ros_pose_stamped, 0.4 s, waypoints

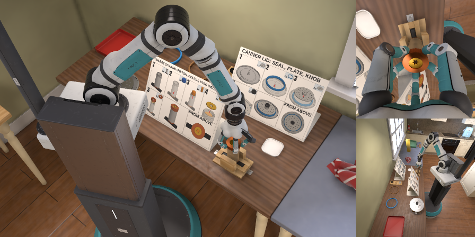R 178 -441 153, 0 0 -100, 1 100 0, 56, tips 0 -36 147, 35 -11 147, 21 30 147, -21 29 147, -34 -11 147. Base. Camera -732 -573 1483, 58 23 -78, 26 -96 -9
pose: {position: {x: 0.1781, y: -0.4409, z: 0.1534}, orientation: {x: -0.007, y: -1.000, z: -0.002, w: 0.002}}
gripper: {position: 0.0565}
thumb: {thumb_x: 0.0000, thumb_y: -0.0361, thumb_z: 0.1473}
index: {index_x: 0.0348, index_y: -0.0114, index_z: 0.1471}
middle: {middle_x: 0.0214, middle_y: 0.0296, middle_z: 0.1474}
ring: {ring_x: -0.0214, ring_y: 0.0290, ring_z: 0.1472}
little: {little_x: -0.0343, little_y: -0.0109, little_z: 0.1471}
base: {forward: 0.0000, left: 0.0000, turn_left: 0.000}

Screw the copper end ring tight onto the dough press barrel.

pose: {position: {x: 0.1778, y: -0.4407, z: 0.1534}, orientation: {x: -0.021, y: -1.000, z: -0.002, w: 0.002}}
gripper: {position: 0.0387}
thumb: {thumb_x: 0.0000, thumb_y: -0.0234, thumb_z: 0.1421}
index: {index_x: 0.0179, index_y: -0.0062, index_z: 0.1400}
middle: {middle_x: 0.0111, middle_y: 0.0154, middle_z: 0.1407}
ring: {ring_x: -0.0117, ring_y: 0.0152, ring_z: 0.1400}
little: {little_x: -0.0183, little_y: -0.0057, little_z: 0.1399}
